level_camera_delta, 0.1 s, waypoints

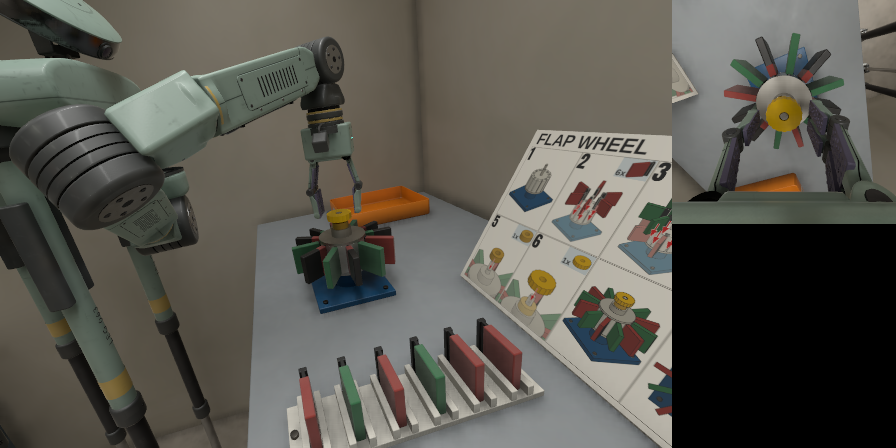R -21 171 582, 0 100 0, -99 0 14, 62. Base. Camera 349, -5 34 94, 99 14 0

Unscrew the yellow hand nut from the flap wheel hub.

R500510501500501500500 B500500500
